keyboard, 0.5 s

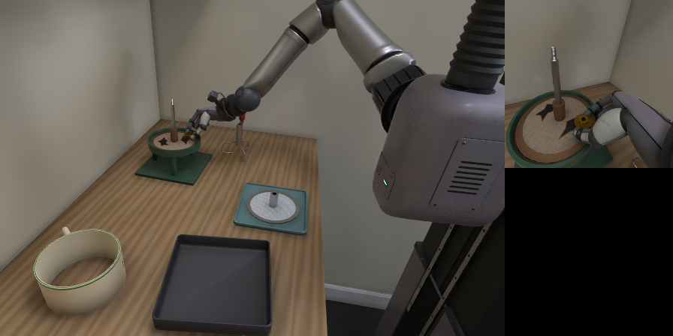R -149 404 827, -57 75 -32, -48 0 88, 13, tips 13 22 104, 13 59 105, 6 36 54, -8 34 49. Base. Camera 1359, 4 52 85, 100 -7 0

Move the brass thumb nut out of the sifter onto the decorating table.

> d1 r13 x13 thumb 1 -4 1 index -1 4 1 middle 0 1 1 ring 0 1 0
